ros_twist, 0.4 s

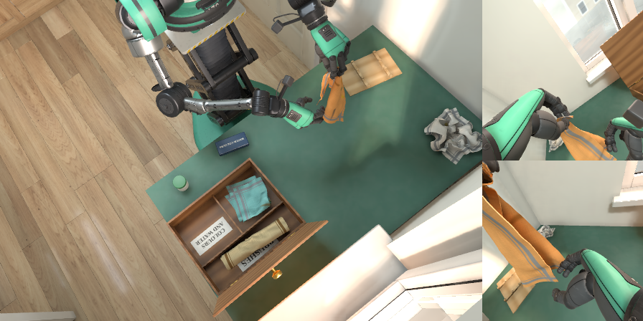R 516 85 1011, -24 72 -65, 97 14 -20, 30, tips 15 24 125, 24 69 126, 6 69 125, -10 40 66, -21 39 60. L 536 119 1205, 31 0 -95, -95 3 -31, 0, tips 16 -43 123, 24 -57 125, 6 -57 125, -10 -43 56, -22 -42 51. Base. Camera 951 -352 2203, -34 11 -93, 59 80 -12

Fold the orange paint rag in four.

right_twist: {linear: {x: -0.008, y: 0.042, z: 0.001}, angular: {x: 0.00, y: 0.00, z: 0.00}}
right_gripper: {position: 0.030}
right_thumb: {thumb_x: 0.000, thumb_y: 0.000, thumb_z: 0.000}
right_index: {index_x: 0.000, index_y: 0.000, index_z: 0.000}
right_middle: {middle_x: 0.000, middle_y: 0.000, middle_z: 0.000}
right_ring: {ring_x: 0.000, ring_y: 0.000, ring_z: 0.000}
right_little: {little_x: 0.000, little_y: 0.000, little_z: 0.000}
left_twist: {linear: {x: 0.000, y: 0.000, z: 0.000}, angular: {x: 0.00, y: 0.00, z: 0.00}}
left_gripper: {position: 0.000}
left_thumb: {thumb_x: 0.000, thumb_y: 0.000, thumb_z: 0.000}
left_index: {index_x: 0.000, index_y: 0.000, index_z: 0.000}
left_middle: {middle_x: 0.000, middle_y: 0.000, middle_z: 0.000}
left_ring: {ring_x: 0.000, ring_y: 0.000, ring_z: 0.000}
left_little: {little_x: 0.000, little_y: 0.000, little_z: 0.000}
cmd_vel: {linear: {x: 0.000, y: 0.000}, angular: {z: 0.000}}
